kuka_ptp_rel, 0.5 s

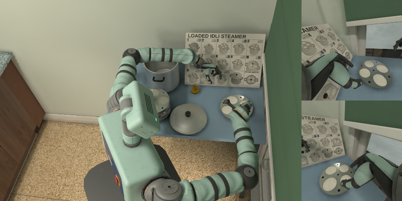R joints 81 27 -71 78 60 -50 105, 599 106 142, -1 62 -79, 100 3 1, 29, tips 13 11 105, 13 68 106, 5 37 62. L joints 58 78 -60 87 122 -35 30, 591 311 143, 3 -62 -79, -100 -4 -1, 28, tips 13 -12 104, 13 -67 105, 5 -36 62. Torso joints 249. Base. Camera -33 -626 1412, 16 60 -78, 91 -40 -12

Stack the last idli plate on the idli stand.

R: PTP_REL {A1 -7.53, A2 -6.29, A3 -0.37, A4 -12.93, A5 -13.45, A6 7.35, A7 2.20}
R: GRIP(28.9)
L: PTP_REL {A1 -0.23, A2 -22.70, A3 5.65, A4 -31.34, A5 10.87, A6 -11.17, A7 -24.84}
L: GRIP(28.1)
